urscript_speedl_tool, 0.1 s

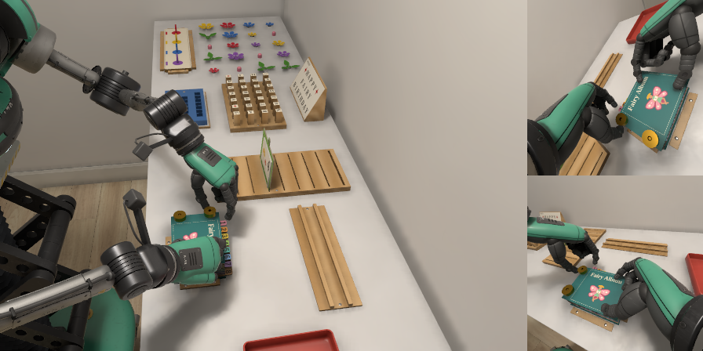R -110 659 606, -14 74 66, 98 0 21, 38, tips 18 11 124, 16 84 125, 6 44 73, -10 40 65, -22 39 58. L -82 655 713, 2 100 -3, -90 3 44, 25, tips 10 -19 124, 16 -74 125, 6 -44 74, -10 -40 66, -22 -39 60. Base. Camera 719, 1 62 78, 100 -2 0

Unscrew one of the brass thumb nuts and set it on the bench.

speedl(in_tool([0.000, 0.000, 0.000, 0.00, 0.00, 0.00]), a=5) # right
rq_move(154) # right
set_thumb([0.000, 0.000, 0.000]) # right
set_index([0.000, 0.000, 0.000]) # right
set_middle([0.000, 0.000, 0.000]) # right
set_ring([0.000, 0.000, 0.000]) # right
set_little([0.000, 0.000, 0.000]) # right
speedl(in_tool([0.051, -0.049, 0.005, 0.00, 0.00, 0.00]), a=5) # left
rq_move(189) # left
set_thumb([0.015, -0.002, 0.000]) # left
set_index([0.000, 0.000, 0.000]) # left
set_middle([0.000, 0.000, 0.000]) # left
set_ring([0.000, 0.000, 0.000]) # left
set_little([0.000, 0.000, 0.000]) # left
set_base([0.000, 0.000, 0.00])
